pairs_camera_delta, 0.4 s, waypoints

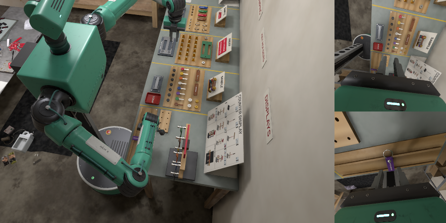R -152 138 1337, -32 45 84, -17 84 -51, 40. L 37 -397 1225, -1 52 85, 99 15 -8, 21. Base. Camera 1299, 1 -52 -85

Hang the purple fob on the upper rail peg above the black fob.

R: position x=-29 y=+28 z=+55 rotation rx=+0.6 ry=-3.0 rz=+1.9 | L: position x=+0 y=+0 z=+0 | base forward=+0 left=+0 turn_left=+0.0
